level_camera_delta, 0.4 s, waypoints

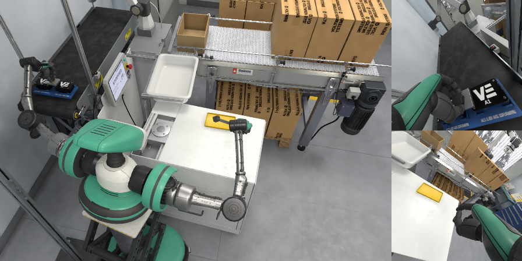R 210 1157 917, 0 100 0, 40 0 92, 0, tips 32 78 95, 29 110 121, 5 40 64, -10 37 58, -22 37 54. L -819 1203 1364, 0 100 -1, -3 -1 -100, 25, tips 15 -27 124, 24 -66 125, 6 -67 125, -10 -43 56, -22 -42 51. Base. Camera 1433, 1 77 63, 100 -1 0

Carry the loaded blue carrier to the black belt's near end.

R501500498500500500500t500500500i499500500m500500500r500500500l500500500 L500513498500500500485t504465485i497517494m499519491r500501500l501501501 B500500500
